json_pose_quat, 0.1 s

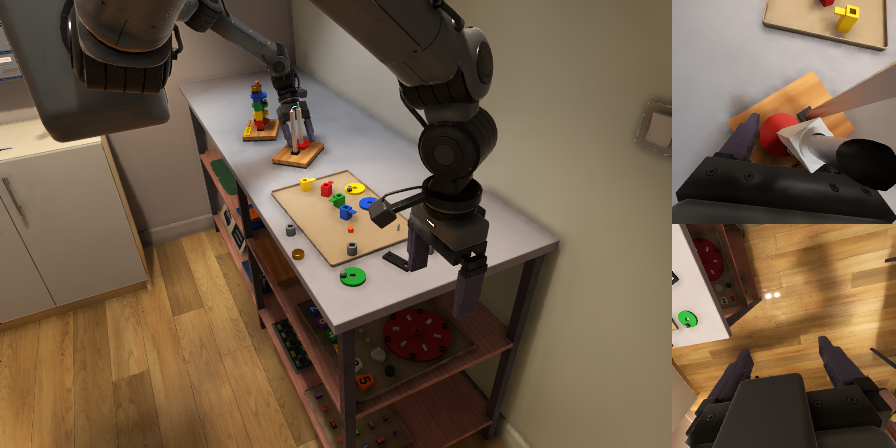R 346 -524 259, 0 0 -100, 0 -100 0, 94. L 517 442 48, 2 -54 -84, -100 -3 0, 67. Base. Camera 26 -896 686, 34 75 -57, 90 -43 -3
{"right": {"position": [0.346, -0.524, 0.259], "rotation": [0.000, -1.000, 0.000, 0.000], "gripper": 0.094}, "left": {"position": [0.517, 0.442, 0.048], "rotation": [0.197, 0.688, -0.667, 0.205], "gripper": 0.067}, "base": [0.000, 0.000, 0.000]}

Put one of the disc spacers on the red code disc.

{"left": {"position": [0.517, 0.442, 0.080]}}
